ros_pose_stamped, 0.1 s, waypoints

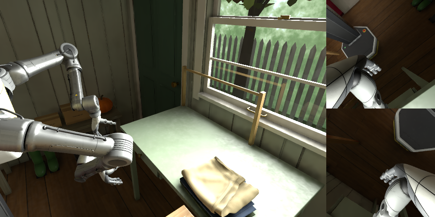R 500 -87 770, 94 2 -34, -34 0 -94, 104, tips 9 -10 133, 25 112 135, 7 112 136, -12 113 131. L 532 174 901, 71 -3 -71, 71 -3 71, 104, tips 9 10 133, 25 -112 135, 7 -112 136, -12 -113 132. Base. Camera 263 -901 1598, 48 75 -46, 83 -55 -2
right_pose: {position: {x: 0.4998, y: -0.0875, z: 0.7699}, orientation: {x: -0.583, y: 0.575, z: -0.402, w: 0.411}}
right_gripper: {position: 0.1037}
right_thumb: {thumb_x: 0.0087, thumb_y: -0.0102, thumb_z: 0.1329}
right_index: {index_x: 0.0250, index_y: 0.1122, index_z: 0.1346}
right_middle: {middle_x: 0.0068, middle_y: 0.1121, middle_z: 0.1356}
right_ring: {ring_x: -0.0118, ring_y: 0.1126, ring_z: 0.1315}
left_pose: {position: {x: 0.5319, y: 0.1739, z: 0.9014}, orientation: {x: 0.666, y: 0.640, z: 0.265, w: 0.277}}
left_gripper: {position: 0.1037}
left_thumb: {thumb_x: 0.0088, thumb_y: 0.0097, thumb_z: 0.1331}
left_index: {index_x: 0.0251, index_y: -0.1121, index_z: 0.1346}
left_middle: {middle_x: 0.0069, middle_y: -0.1123, middle_z: 0.1357}
left_ring: {ring_x: -0.0116, ring_y: -0.1128, ring_z: 0.1318}
base: {forward: 0.0000, left: 0.0000, turn_left: 0.000}

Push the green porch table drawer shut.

finished: true
